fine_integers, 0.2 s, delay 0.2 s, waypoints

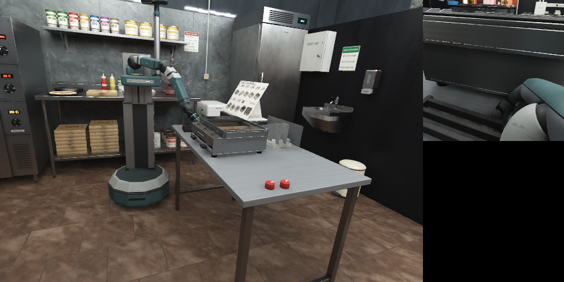R 542 556 794, -8 61 -79, 99 12 0, 39, tips 15 10 125, 15 83 125, 7 43 74. Base. Camera 2099 262 1205, -94 19 -29, 18 98 6
54234,55621,79435,-17126,-19343,-5846,3866,1529,969,12474,1491,8330,12546,654,4340,7443,0,0,0

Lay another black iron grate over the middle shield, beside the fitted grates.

54257,55607,79447,-17110,-19346,-5848,2424,1545,1979,12382,1577,7250,12461,653,4341,7454,-10,0,0
